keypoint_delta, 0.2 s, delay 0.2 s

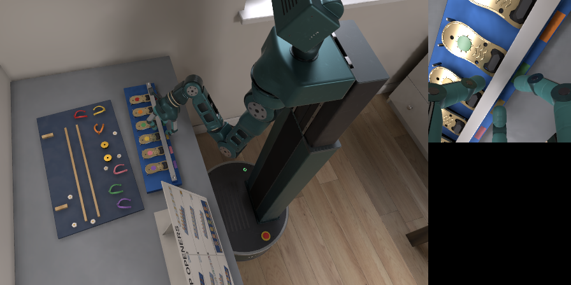R -108 1091 677, -19 98 -7, 94 21 26, 42, tips 0 -29 153, 25 15 152, -25 15 152. Base. Camera 1135, 7 87 49, 100 -9 0

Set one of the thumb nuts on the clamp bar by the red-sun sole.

R500500500505501500496500498t500501500i499499500m500499501 B500500500
